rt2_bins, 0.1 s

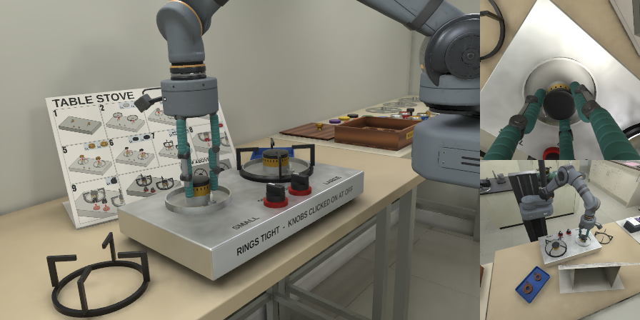R 483 344 105, 0 0 -100, 99 -16 0, 47. Camera -94 811 356, 68 -69 -27, -72 -69 -5

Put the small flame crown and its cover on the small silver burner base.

0 128 128 128 128 128 128 139
